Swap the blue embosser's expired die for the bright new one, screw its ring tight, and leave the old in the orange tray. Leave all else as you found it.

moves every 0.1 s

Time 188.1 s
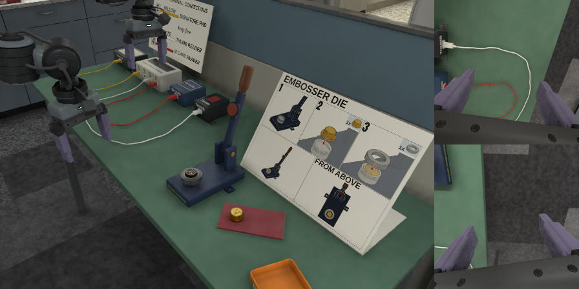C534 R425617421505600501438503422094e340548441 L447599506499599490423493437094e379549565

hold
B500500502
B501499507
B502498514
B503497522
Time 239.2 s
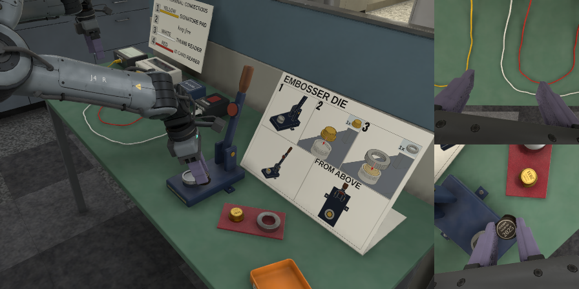C534 R492640422530595501501500400029e420544368 L386617575510599498554493416094e320567514

R527500457500511501500e505497498
R527500457500513501500e506499501
R527500457499515500500e507501502
R526501457499516500500e509503503
R527501457500516500500e511503504
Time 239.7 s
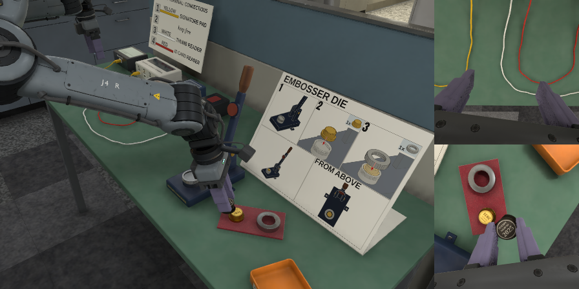C534 R507640398528596493476500403029e424544368 L386617575510599498554493416094e320567514

R527500457500516499500e513503504
R527500457499514499500e516502504
R527500457499512499500e519501505
R527500457499510499500e522499505
R527501457499508499500e524497505
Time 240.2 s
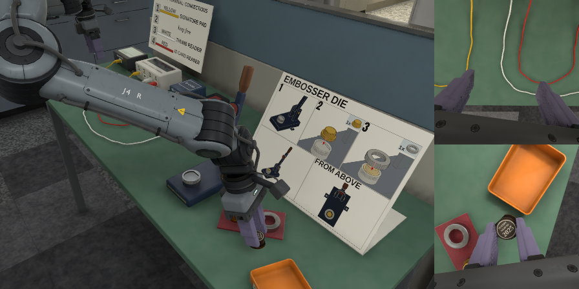C534 R522641374526595486452500412029e434544371 L386616575510599498554493416094e320567514

R525505460499506499500e527498507
R523509464500504500500e529499510
R516512475500502500500
R509513487
R503509495499501499500
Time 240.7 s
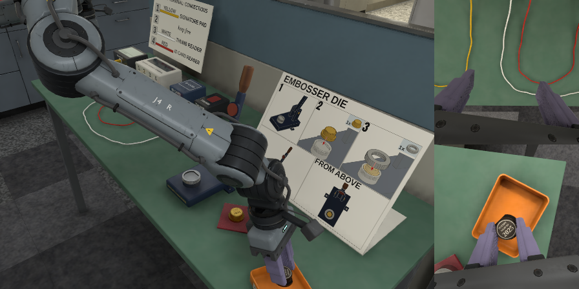C534 R532646358526595484446500416029e447544376 L386617575510599498554493416094e320567514

hold
R500500500
R500500500
hold
R500507501
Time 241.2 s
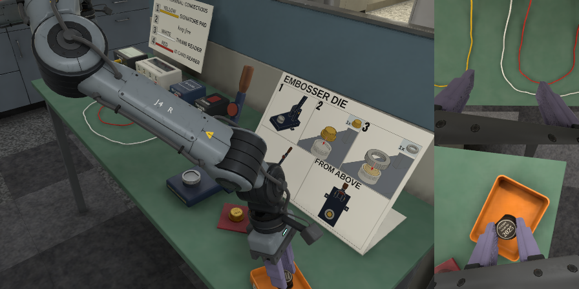C534 R532647357526595483445500416029e447545376 L386617575510599498554493416094e320567514

R500516501
R501521501
R501520501
R500515501
R500510500
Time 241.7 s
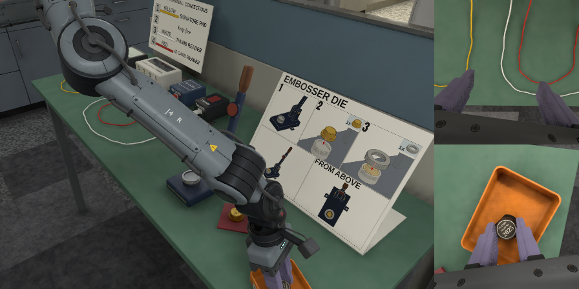C534 R532657358526595483446500416029e453548383 L386617575510599498554493416094e320567514

R500506499
hold
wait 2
R499501500500500500514
hold
hold
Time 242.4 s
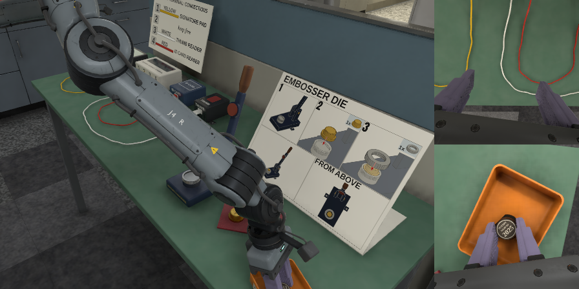C534 R532659358526595483446500416029e454548385 L386617575510599498554493416094e320567514

hold
hold
hold
R501496500
R501488500
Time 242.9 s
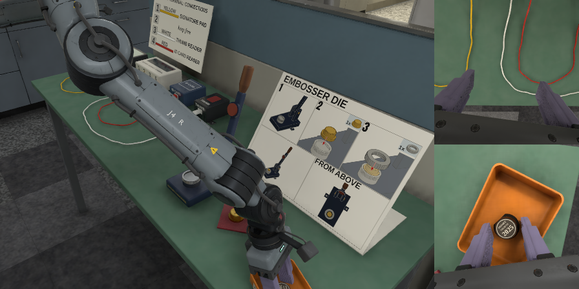C534 R532658358526595483446500416043e453548384 L386617575510599498554493416094e320567514

R499478503500499501500
R495467511501498502500
R491466523501496503503e478492479
R486478538501493506500e484499490
R481492549503489509506e494503500
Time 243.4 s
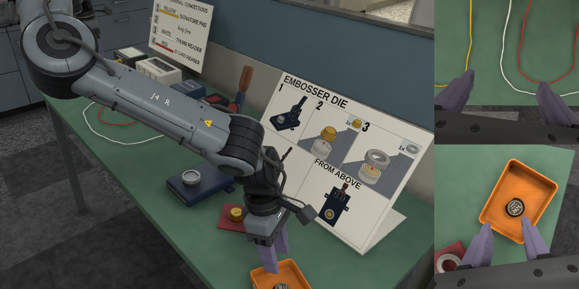C534 R528644368522596485451498413043e444545375 L386617575510599498554493416094e320567514

R479498554504485511500e502504505
R478499553504483513500e508505510
R479500554505483512500e510507513
R479500553505484510504e508509514
R479502552504488508500
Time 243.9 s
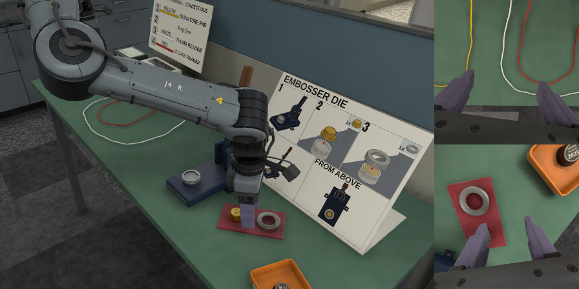C534 R517643397505600497479498402053e446548379 L386617575510599498554493416094e320567514

R483505544503493505500
R489509530502496503500
R494509515
R498505506
hold
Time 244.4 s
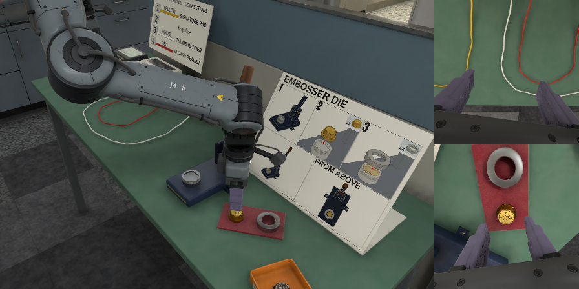C534 R512646411500600500487500401053e446552384 L386617575510599498554493416094e320567514

hold
R500509500
R500518500500500500492
R499523501
R500524500
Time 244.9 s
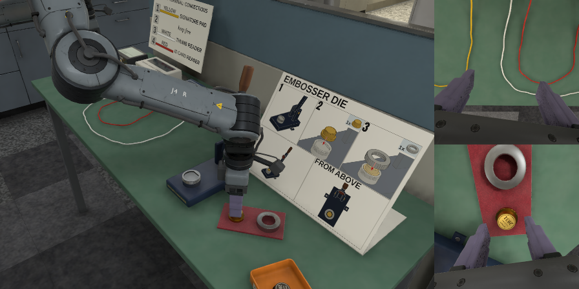C534 R511653411500600500487500401050e447553386 L386617575510599498554493416094e320567514

R500520500
R500513500
R500506500
hold
hold
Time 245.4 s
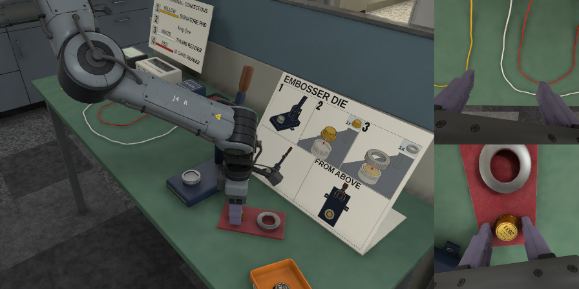C534 R511659411500600500487500401045e448554389 L386617575510599498554493416094e320567514

R501500500500500500460
R501500500500500500460
R500500500500500500460
hold
hold
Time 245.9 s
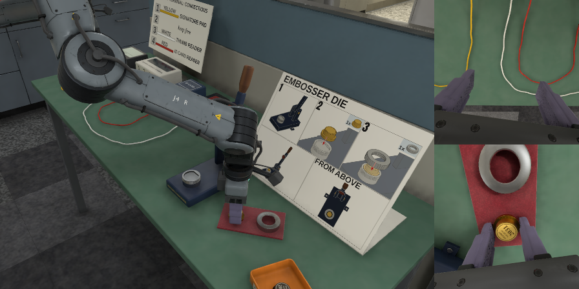C534 R512659411500600500487500401032e448554389 L386617575510599498554493416094e320567514

R500500500500500500461
hold
hold
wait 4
R500492500e497501498
R499481501500501500500e494499494
